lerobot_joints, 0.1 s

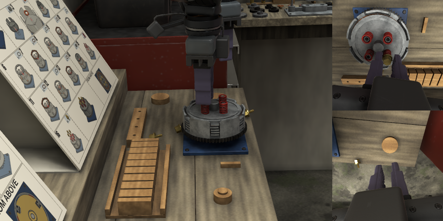R joints -19 4 -13 106 17 -87 -19, 310 -201 120, 0 0 -100, 26 -96 0, 17. L joints 23 7 -51 74 -75 -67 -70, 359 16 106, 0 0 -100, 18 98 0, 20. Torso joints 786. Base. Camera 374 922 468, 6 -92 -40, -100 -4 -5
{"right_j1.pos": -18.9, "right_j2.pos": 3.8, "right_j3.pos": -13.0, "right_j4.pos": 106.3, "right_j5.pos": 16.8, "right_j6.pos": -87.1, "right_j7.pos": -18.6, "right_grip.pos": 18, "left_j1.pos": 22.7, "left_j2.pos": 7.4, "left_j3.pos": -50.5, "left_j4.pos": 74.0, "left_j5.pos": -74.5, "left_j6.pos": -67.1, "left_j7.pos": -69.7, "left_grip.pos": 21, "t1.pos": 786.2, "forward.pos": 0.0, "left.pos": 0.0, "turn_left.pos": 0.0}

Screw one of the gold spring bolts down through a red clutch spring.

{"right_j1.pos": -18.9, "right_j2.pos": 3.8, "right_j3.pos": -13.0, "right_j4.pos": 106.3, "right_j5.pos": 16.8, "right_j6.pos": -87.1, "right_j7.pos": -18.5, "right_grip.pos": 18, "left_j1.pos": 22.7, "left_j2.pos": 7.4, "left_j3.pos": -50.5, "left_j4.pos": 74.1, "left_j5.pos": -74.5, "left_j6.pos": -67.1, "left_j7.pos": -69.6, "left_grip.pos": 28, "t1.pos": 786.2, "forward.pos": -0.1, "left.pos": 0.1, "turn_left.pos": 0.0}
